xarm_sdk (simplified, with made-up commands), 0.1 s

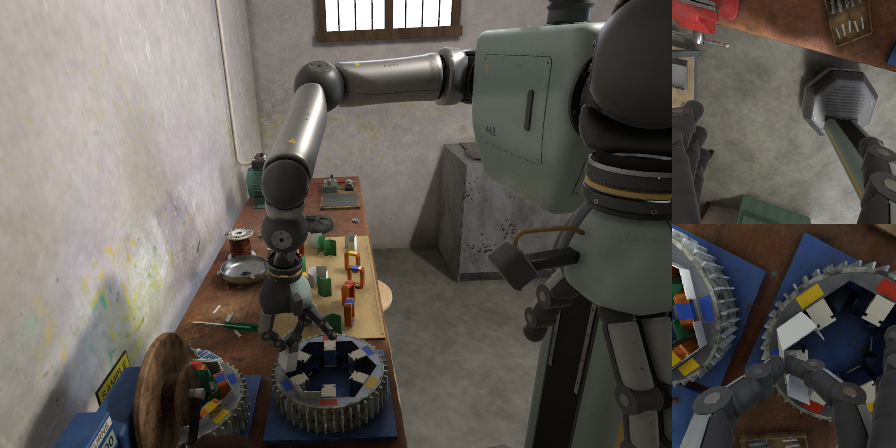R 536 3 142, 8 -8 -99, -93 -35 -4, 0, tips 0 -7 144, 23 87 141, 0 6 146, -23 87 141. L 303 451 400, 0 0 -100, 0 -100 0, 126, tips 0 76 145, 23 -74 147, 0 -74 147, -23 -74 147. Base. Camera 529 684 649, -13 -92 -38, -99 16 -4
right.set_servo_cartesian([536.1, 2.9, 142.1, -177.4, -5.6, -69.5])
right.set_gripper_position(0)
right.move_thumb(0.0, -7.2, 144.3)
right.move_index(23.0, 87.4, 141.0)
right.move_middle(0.0, 5.8, 146.1)
right.move_ring(-23.0, 87.4, 141.0)
left.set_servo_cartesian([302.7, 450.7, 399.9, 179.9, 0.1, 0.0])
left.set_gripper_position(850)
left.move_thumb(0.0, 75.7, 144.9)
left.move_index(23.0, -74.1, 146.5)
left.move_middle(0.0, -74.1, 146.5)
left.move_ring(-23.0, -74.1, 146.5)
base.move(0.0, 0.0, 0.0)

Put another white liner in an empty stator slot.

right.set_servo_cartesian([534.5, -0.1, 134.6, -176.8, -3.9, -69.6])
right.move_thumb(0.0, 4.4, 138.4)
right.move_index(23.0, 87.3, 141.1)
right.move_middle(0.0, -11.6, 136.5)
right.move_ring(-23.0, 87.3, 141.1)
left.set_servo_cartesian([302.8, 450.9, 399.9, 179.9, 0.1, 0.0])
base.move(-0.1, -0.1, 0.0)
